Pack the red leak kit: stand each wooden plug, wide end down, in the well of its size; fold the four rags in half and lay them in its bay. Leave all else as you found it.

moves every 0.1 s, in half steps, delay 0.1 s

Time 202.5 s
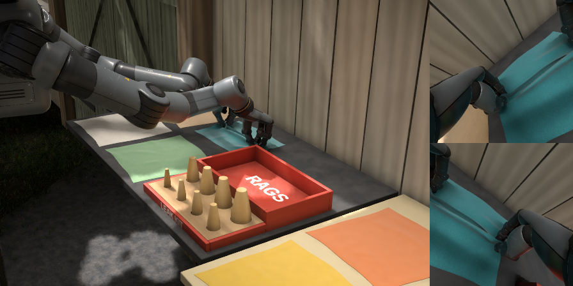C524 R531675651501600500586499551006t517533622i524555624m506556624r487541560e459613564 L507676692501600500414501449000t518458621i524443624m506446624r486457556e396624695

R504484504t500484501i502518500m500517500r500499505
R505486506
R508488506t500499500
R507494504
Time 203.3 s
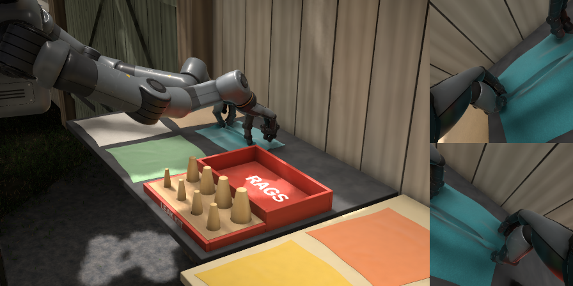C524 R533671652501600500586499551048t517515624i526578625m506579625r487540567e460611565 L507676692501600500414501449000t518458621i524443624m506446624r486457556e396624695

R501510501
R500512500
R500512500
R500512500
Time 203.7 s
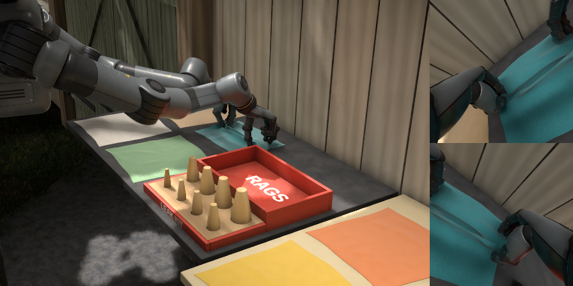C524 R533673652501600500586499551048t517515624i526578625m506579625r487540567e459611566 L507676692501600500414501449000t518458621i524443624m506446624r486457556e396624695

R501510501
R501510501
hold
hold
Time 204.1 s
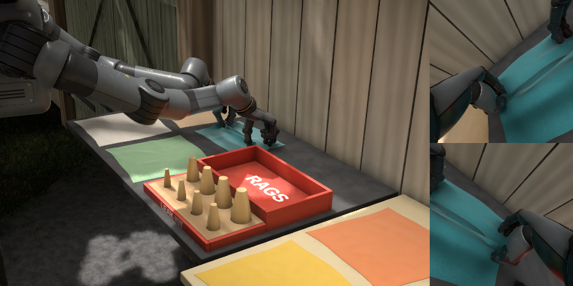C524 R533675652501600500586499551048t517515624i526578625m506579625r487540567e458612567 L507676692501600500414501449000t518458621i524443624m506446624r486457556e396624695

R501502499
hold
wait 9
R501506501
R501508501
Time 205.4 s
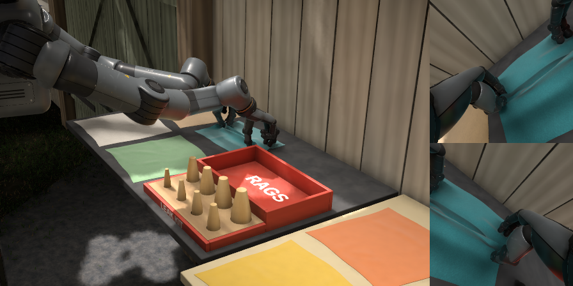C524 R533675652501600500586499551048t517515624i526578625m506579625r487540567e458612567 L507676692501600500414501449000t518458621i524443624m506446624r486457556e396624695

R501506501
hold
hold
Rt500502500i500498500m500498500 Lt502481492i499514495
Rt500505500i499494500m500495500 Lt502486494i499511496m500509495
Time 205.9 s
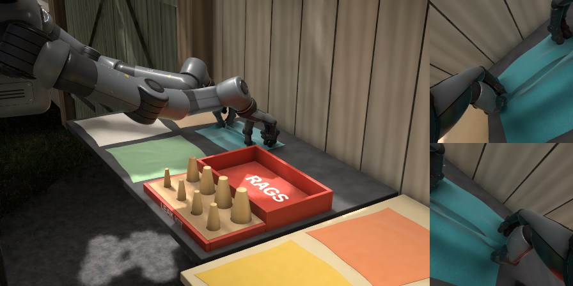C524 R533676652501600500586499551048t517515624i526578625m506579625r487540567e458612568 L507676692501600500414501449000t518458621i524443624m506446624r486457556e396624695

Lt501489496i499509497m500508497
Rt500505500i499493500m500495500 Lt501491497m500507497
Rt500505500i499493500m500495500 Lt501493498i499508498m500506498
Ri499493500m500495500 Lt500493498i499507498
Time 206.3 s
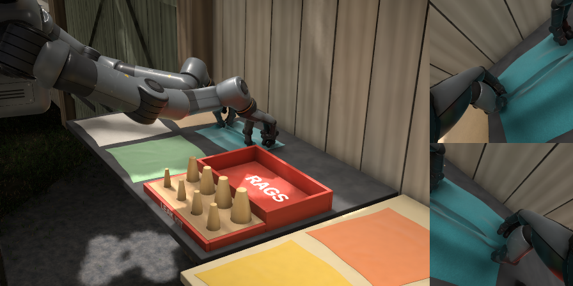C524 R533676652501600500586499551041t516515624i526571625m506574625r487540567e458612568 L507676692501600500414501449000t518458622i524443625m506446624r486457556e396624695

Rt501506500i499493500m500495500 Lt500494498
Rt501507500i499493500m500495500
Rt501502499i499492499m500495500 Lm500505498
Ri499491499m500495500 Lt500495499
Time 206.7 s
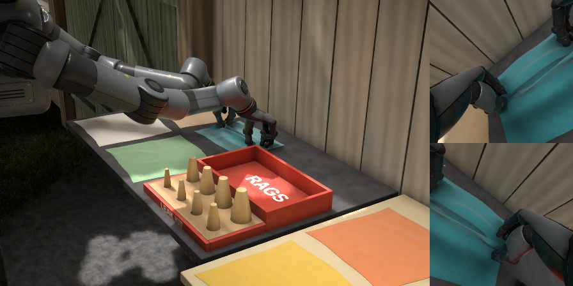C524 R533676652501600500586499551032t516517624i525563626m506567625r487540567e458612568 L507676692501600500414501449000t518459622i524443625m506446625r486457556e396624695

Ri499492499m500495500
Ri499494500m500495500 Li500506498
Ri499495500m500494500
Ri499494500m500494500
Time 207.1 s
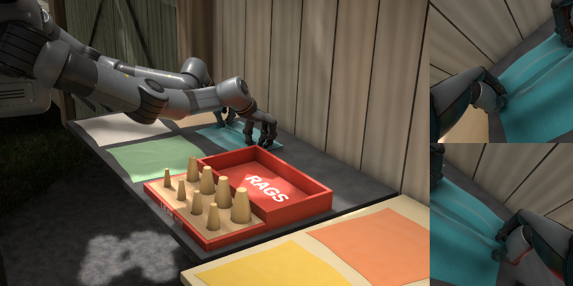C524 R534676652502600500586498551025t517518623i524554625m506563625r487540567e458612568 L507676692501600500414501449000t518459622i524443625m506446625r486457556e396624695

Ri499494499m500493499
Rt500506500i500498499m500497498r500500499
Rt500511499i500497499m500496498r500500498
Rt500513498i500496498m500495498r500500497
